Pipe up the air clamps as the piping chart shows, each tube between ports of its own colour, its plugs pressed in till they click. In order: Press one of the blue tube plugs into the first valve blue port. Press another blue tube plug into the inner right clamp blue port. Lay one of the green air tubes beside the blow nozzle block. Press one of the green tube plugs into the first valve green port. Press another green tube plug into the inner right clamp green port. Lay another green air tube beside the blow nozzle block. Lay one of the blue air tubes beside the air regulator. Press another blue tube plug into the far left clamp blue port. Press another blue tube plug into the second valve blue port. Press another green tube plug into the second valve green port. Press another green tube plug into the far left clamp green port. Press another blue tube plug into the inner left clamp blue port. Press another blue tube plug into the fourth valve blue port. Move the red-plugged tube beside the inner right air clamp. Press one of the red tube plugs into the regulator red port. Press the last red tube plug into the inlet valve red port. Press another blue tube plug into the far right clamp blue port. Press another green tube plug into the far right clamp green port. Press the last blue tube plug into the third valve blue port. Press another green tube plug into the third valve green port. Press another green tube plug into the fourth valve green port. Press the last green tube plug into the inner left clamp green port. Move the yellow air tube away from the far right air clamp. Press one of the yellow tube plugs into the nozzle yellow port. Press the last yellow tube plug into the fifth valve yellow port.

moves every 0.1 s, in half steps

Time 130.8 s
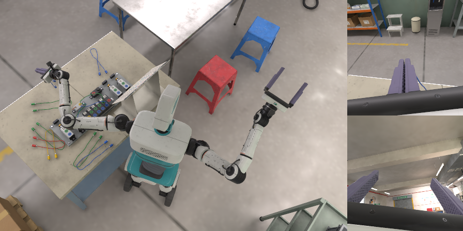C564 R675783446547438562587524458128e612850341 L314928525421546541545499589002e386908426

L506520501498504496500
L506518501500504498500
L508520501500506498500
L514528502498508496500
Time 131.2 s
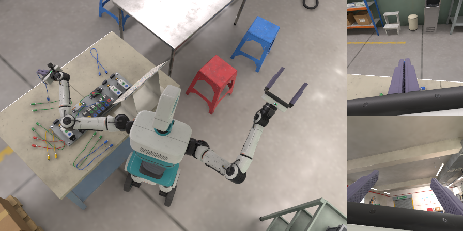C564 R675783446547438562587524458128e612850341 L316932526423548543548499588002e386908424

L537556508495518493500e501508478
L560582513491528489500e503512471
L576590515488536485500e503510471
L587582518486540484500e503498471
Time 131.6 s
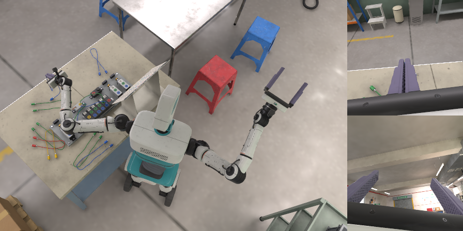C564 R675783446547438562587524458128e612850341 L327948528436556553564500577002e386910419

L591574519484542486500e502492480
L593572519484542486500e501494490
L595572519484540488500e499492504
L597574518482538488500e498492514
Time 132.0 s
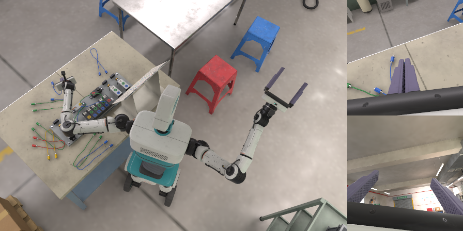C564 R675783446547438562587524458128e612850341 L348964532460568562584500554002e386909416

L599574520483538490500e497492525
L597576518483534492500e496490537
L597578518481530492500e497492545
L597576518481526494500e499494559
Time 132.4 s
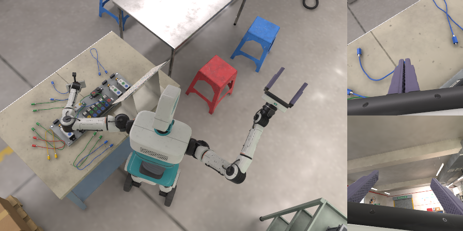C564 R675783446547438562587524458128e612850341 L369981536481578560595500531002e386907424

L591570517481518496500e502492562
L582560514483512496500e505496560
L568548512487508496500
L552536510490504497500
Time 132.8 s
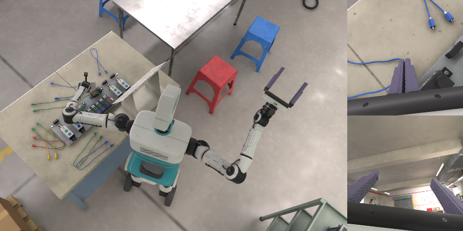C564 R675782446547438562587523458128e612849340 L387994540489585552598500520002e387906437

L529524503494502499500
hold
L502500500
L500498500
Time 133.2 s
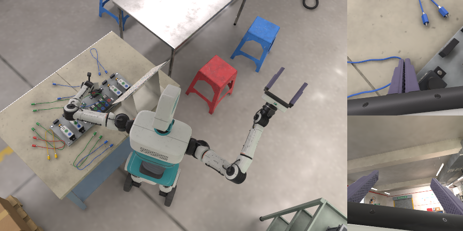C564 R675783446547438562587524458128e612850340 L391997540490586549598500519002e387905440

hold
hold
hold
L500500500500500500519
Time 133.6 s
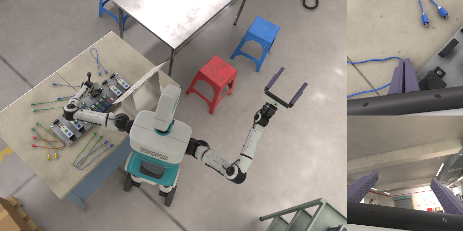C564 R675783446547438562587524458128e612850340 L391997540490586549598500519002e387905440

hold
hold
hold
hold
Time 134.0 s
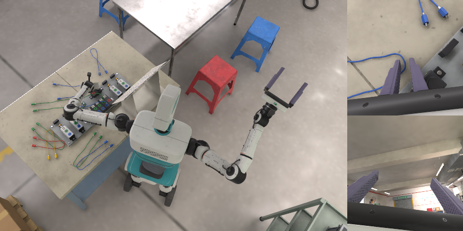C564 R675783446547438562587524458128e612850340 L391997540490586549598500519021e387905440

hold
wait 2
L500484498
L501456490498498500500
L493430489499488506500
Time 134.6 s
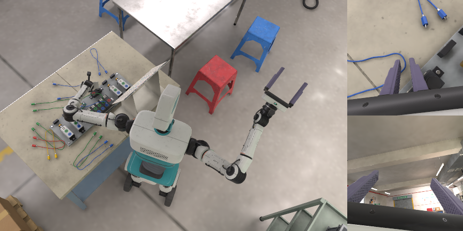C564 R675783446547438562587523458128e612850340 L391993539490587549598500520021e387905438

L471414495502472514500
L450408502504466518500
L434404508504466516500e500504504
L425406513504468514500e501504512
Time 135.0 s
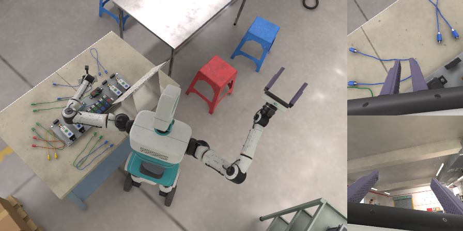C564 R675783446547438562587524458128e612850340 L381973539470583546591510541021e386905435

L419410514506466513500e503500522
L415428514510460515500
L409452513514452514500
L404486508516450514500
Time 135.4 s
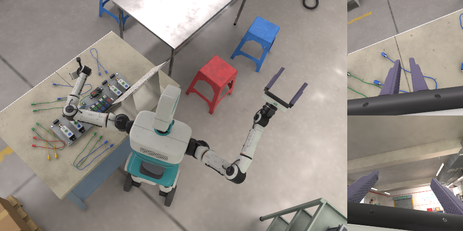C564 R675783446547438562587524458128e611850341 L363957542449577539573514567021e387905441

L405524496518452514500
L409554483520456514500
L416572474522462513500
L433578476519470510500
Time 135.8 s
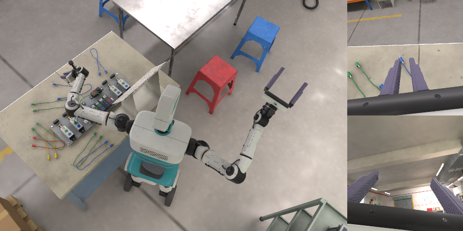C564 R675783446547438562587523458128e612850341 L343966539430566529545508589021e389904447

L454578486519474504500
L471568495514482502500
L484554500506492501500
L492536501
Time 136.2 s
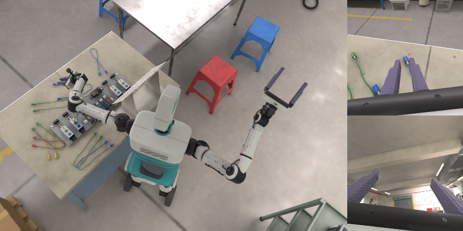C564 R675783446547438563587523458128e612850341 L335981538425561525532500595021e391904454

hold
hold
L500500500
hold
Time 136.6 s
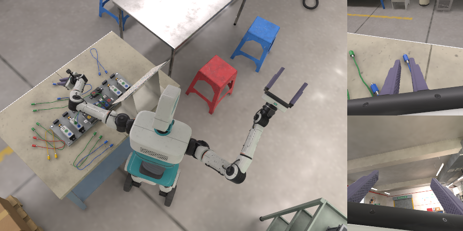C564 R675783446547438562587524458128e612850341 L335983538425561525532500595021e392904455

L488510503500500500511
L471528510
L458540515
L456542518
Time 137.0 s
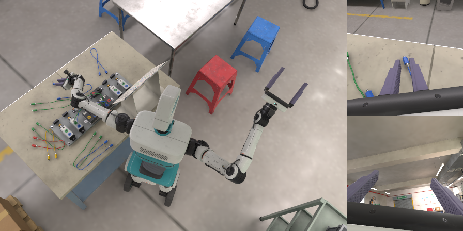C564 R675783446547438563587523458128e612850341 L328989540425561525532500595025e394906461

L462538515
L467532512
L477526509
L489522505
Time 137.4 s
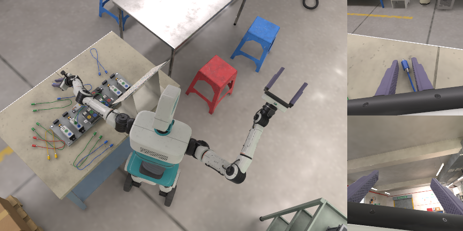C564 R675783446547438563587523458128e612850341 L322996542425561525532500595032e400912469

L496516500
L500510500
hold
L500504500
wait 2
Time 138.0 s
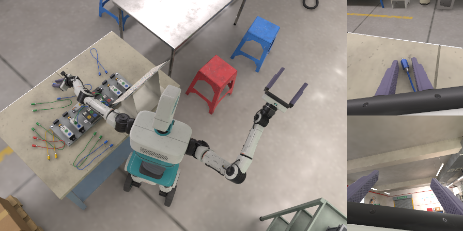C564 R675783446547438562587524458128e612850341 L321997543425561525532500595032e402914471

L500504500500500498468
hold
hold
hold
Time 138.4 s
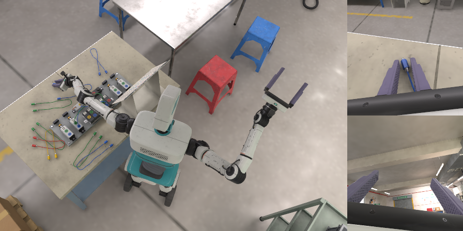C564 R675783446547438562587524458128e612850341 L321997542425562525532500595017e402914471

L500504500500500500500
hold
hold
hold
L500488500500500498500
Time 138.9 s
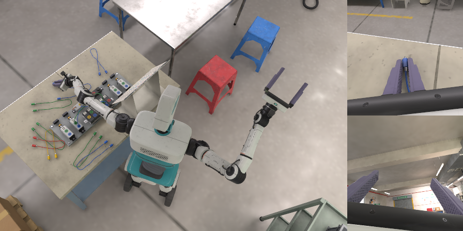C564 R675783446547438562587524458128e612850341 L321997542425561525532500595014e402914471

L500460500501498494500
L508432499506492483500
L526418499512488466500
L544410499515488460500
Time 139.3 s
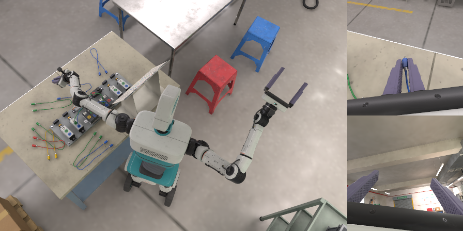C564 R675783446547438562587524458128e611850341 L324985542433570524526492596014e395906463

L556402499515492462500
L568398500514496468500
L574398499511498472500
L584404498509498475500
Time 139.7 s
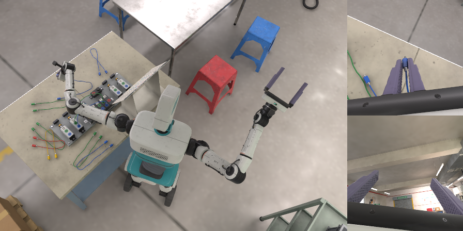C564 R675783446547438562587524458128e611850341 L338963542451582530518476595014e389903449

L595414498509500475500
L606428497509502477500
L617444498507504477500
L623460499505504477500
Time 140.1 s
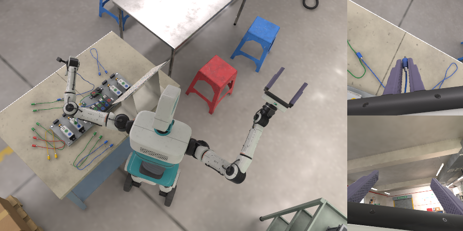C564 R675783446547438562587524458128e611850341 L361946542466587537515466593014e388903443

L627474499503504477500
L631484498501504478500
L635492498499506476500
L637500497497506476500
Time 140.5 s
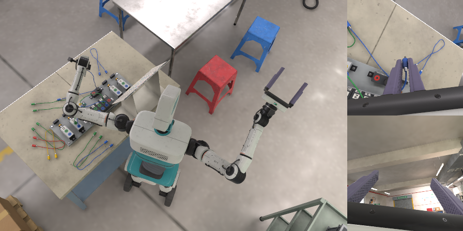C564 R675783446547438562587524458128e611850341 L389942541482590540512462592014e388902443

L635508498495504474500
L633514498493504473500
L630520496492504471500
L629526496490504467500
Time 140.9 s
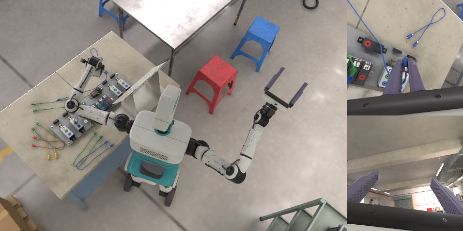C564 R675783446547438562587524458128e611850341 L418944540501593536508464593014e389901449

L623532497486502465500
L615542498483498462500
L606554497481496458500
L594562496480490454500
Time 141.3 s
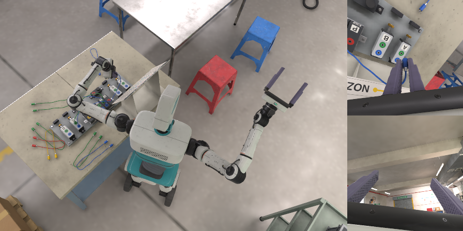C564 R675783446547438562587524458128e611850341 L443953540527593525498475597014e392901456

L582566498478480452500
L560566499478472452500
L532566500480466456500
L510562501486470469500
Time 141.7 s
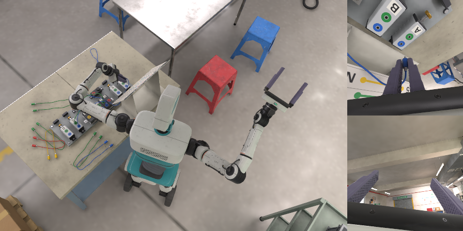C564 R675783446547438563587524458128e612850341 L457968539554582518474496596014e393903457

L500556500494484487500
L500538498
L500518500
L498504500
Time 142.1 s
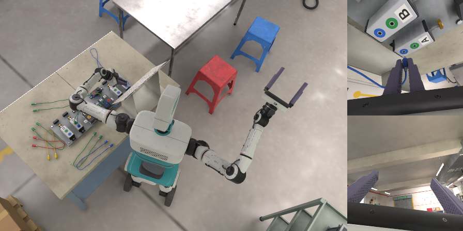C564 R675783446547438562587524458128e612850341 L457976539558579520467500594014e393904457

hold
hold
hold
L502510500494500499500
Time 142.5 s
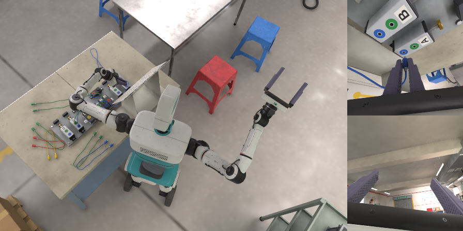C564 R675783446547438562587524458128e612850341 L457976539558579520467500594014e393904457

L502520498490500497500
L502522498
L500518500
L500516500
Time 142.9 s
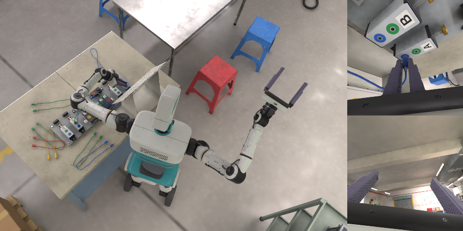C564 R675783446547438562587524458128e612850341 L457980539559579517467504594014e394905460

L498516500498500502500
hold
hold
hold
L498520498499500504500
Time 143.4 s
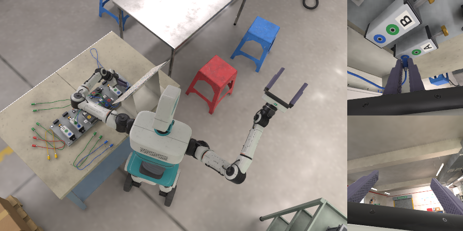C564 R675783446547438562587524458128e612850341 L457981539559579516467505594014e394905460

L498526498
L496532499499500506500
L496538499
L496544497497500508500
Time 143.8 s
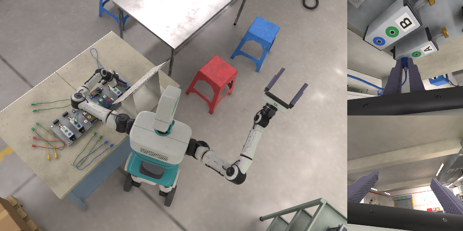C564 R675783445547438562587524458128e612850341 L457982539558579517467504594014e394905461

L496542497495500509500
L494544497
hold
hold
L496540497495500509500
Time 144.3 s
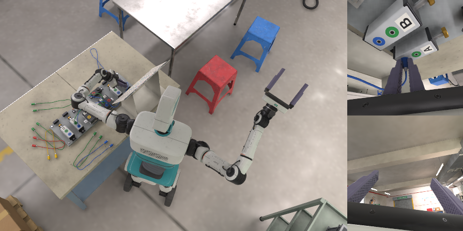C564 R675783445547437562587524458128e612850341 L457982539558579517467504594014e394905461

L498528496497500506500
L500512498496500502500
L500504498498500500500
L502498500498500498500
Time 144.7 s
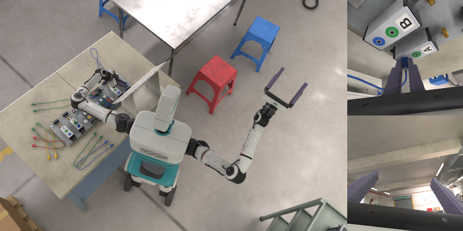C564 R675783446547438562587524458128e612850341 L457982539559579517467504594014e394905460

L502496500
L502496500500500500500
hold
hold
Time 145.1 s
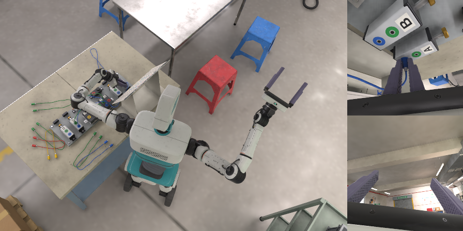C564 R675782446547438562587523458128e611850341 L457982539558579517467504594014e394905460

L500500500500500500500
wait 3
L500500500500500500510
L500500500500500500508
hold
hold
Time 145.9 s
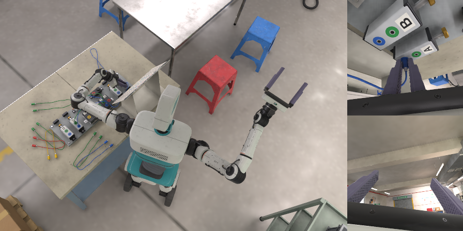C564 R675783446547438562587524458128e611850341 L457982539558579517467504594022e394905460

hold
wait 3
L498498498
L485476494
L469448490500500498500
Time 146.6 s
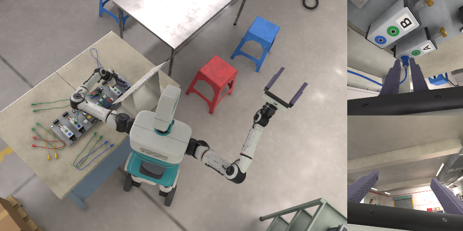C564 R675783446547438562587524458128e612850341 L455979538559579517467504594022e393905459

L452426486
L441412483
L437406482500502502500
L435406482501504506500
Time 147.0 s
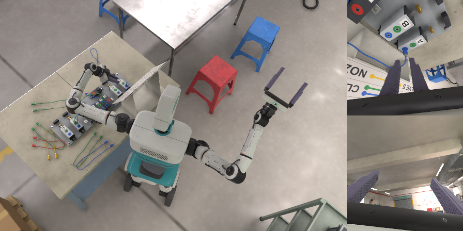C564 R675783446547438562587524458128e612850341 L442959535558580517468504595022e390901450

L433410480500508516500
L431420480499512528500
L433450480499514540500
L437486482498516551500
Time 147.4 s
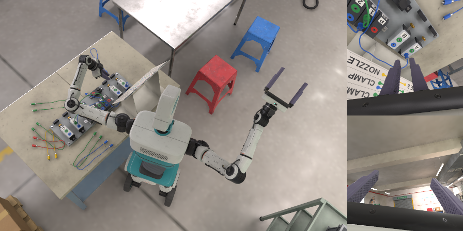C564 R675783446547438562587524458128e612850341 L427945530539591513476497597022e389900449

L435514480501518554500
L431530476501518554500
L424538473500518552500
L420540472500520548500
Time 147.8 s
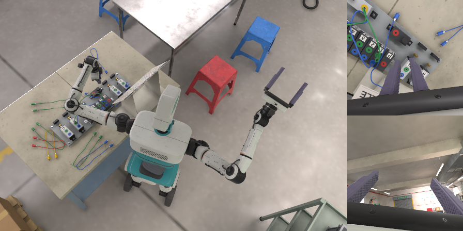C564 R675783446547438562587524458128e611850341 L411952525502599511493490599022e389900448

L420544474500524548500
L426548475500528548500e491500473
L439552479500532548500e493502475
L452554486498538547500
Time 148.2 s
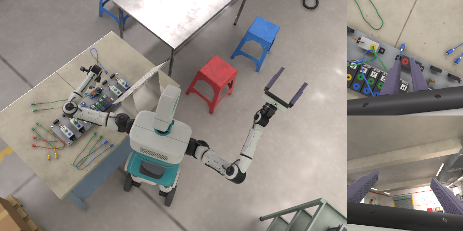C564 R675783446547438562587524458128e612850341 L396962520469594514519492598022e387900442

L467558492497542541500
L480560498496540533500
L488554501496526519500
L494546503499510506500
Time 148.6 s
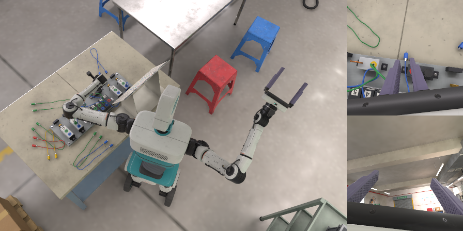C564 R675783446547438562587524458128e612850341 L392975519455587521542500591022e387899441

L496528500
L498510500
hold
hold
L487524506500506498503
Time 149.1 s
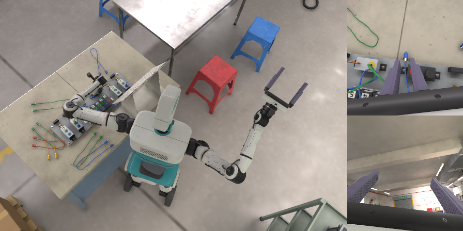C564 R675783446547438562587524458128e612850341 L392977519455587521542500591022e387899442

L473548511500512498500
L469556512498512498500
L475552513498512496500
L479544513500512496500
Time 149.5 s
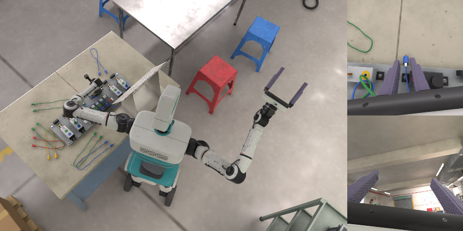C564 R675783446547438562587523458128e612850341 L386988522458588523550501587025e388899442

L481538508500510498500
L489530505
L496522502
L498514500
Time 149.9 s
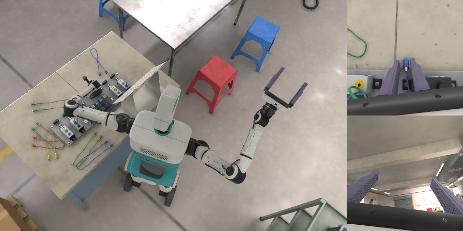C564 R675783446547438562587524458128e612850341 L383995523460588525554500584025e388900444

L500508500
hold
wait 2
L500500500500500500475
hold
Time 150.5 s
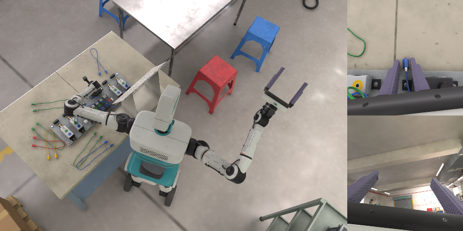C564 R675783446547438562587524458128e612850341 L383996523460588525554500584025e388900445

hold
hold
hold
hold
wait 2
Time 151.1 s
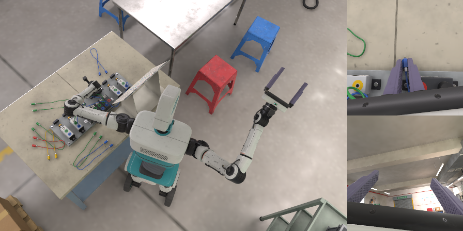C564 R675783446547438562587524458128e611850341 L383996523460588525554500584014e388900445

L500484500500500498500
L500454498498498496500
L503426488493492489500e492494469
L508412469485484478500
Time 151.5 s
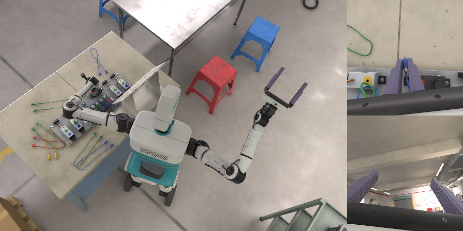C564 R675783446547438562587524458128e611850341 L384984521465591520550500586014e387899441

L514406448480482470500
L516402434482484470500
L523404427486486467500
L533412421486488465500
